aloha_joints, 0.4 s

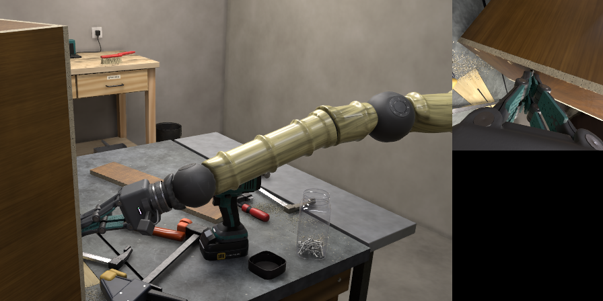R joints 93 14 40 24 66 21 -11, 1253 -415 1064, 88 -31 -36, 33 -13 93, 1. Torso joints 707. Camera 1411 516 1551, -42 -84 -33, -90 44 4
[1.617, 0.252, 0.691, 0.417, 1.159, 0.361, -0.193, 0.01, 0.707]

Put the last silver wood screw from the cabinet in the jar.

[1.620, 0.248, 0.685, 0.398, 1.247, 0.348, -0.520, 0.00, 0.707]
